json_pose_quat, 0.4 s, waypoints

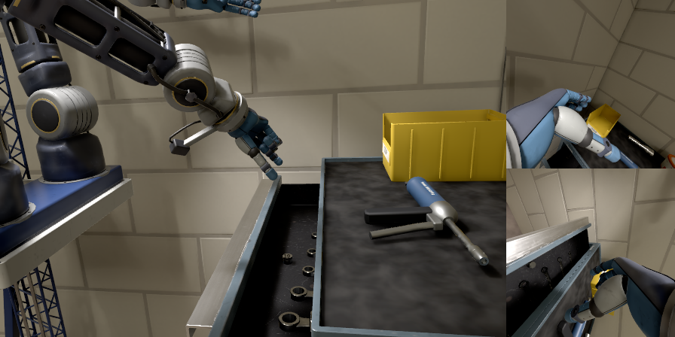R 716 -52 1053, 59 0 -81, 0 100 0, 48, tips 12 -2 105, 13 80 105, 6 36 62, -8 34 55. L 635 158 1345, 82 -46 -34, -48 -87 2, 81, tips 13 10 103, 18 -89 104, 3 -89 105, -11 -90 102. Camera 809 -698 1235, -19 94 -27, 98 18 -7
{"right": {"position": [0.716, -0.052, 1.053], "rotation": [0.309, -0.001, 0.951, 0.000], "gripper": 0.048, "thumb": [0.012, -0.002, 0.105], "index": [0.013, 0.080, 0.105], "middle": [0.006, 0.036, 0.062], "ring": [-0.008, 0.034, 0.055]}, "left": {"position": [0.635, 0.158, 1.345], "rotation": [0.154, 0.793, -0.198, 0.555], "gripper": 0.081, "thumb": [0.013, 0.010, 0.103], "index": [0.018, -0.089, 0.104], "middle": [0.003, -0.089, 0.105], "ring": [-0.011, -0.090, 0.102]}}

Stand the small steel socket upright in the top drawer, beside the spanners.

{"done": true}
